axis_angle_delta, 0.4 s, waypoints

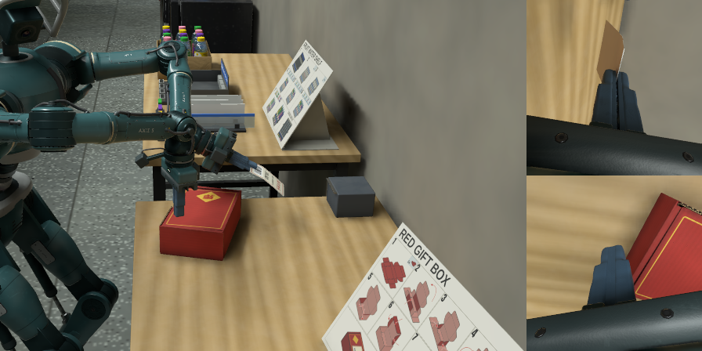R 494 -150 937, -1 -1 -100, -60 80 0, 0. L 618 116 952, 89 14 -44, 43 6 90, 0. Base. Camera 900 -1560 1682, -13 90 -41, 99 17 4

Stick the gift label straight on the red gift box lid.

right position: 3.7 4.3 0.3; rotation: -0.03 -0.05 1.00 8.8
left position: -10.1 -7.6 -0.3; rotation: -0.04 -0.03 -1.00 4.6
base: 0.0 0.0 0.0
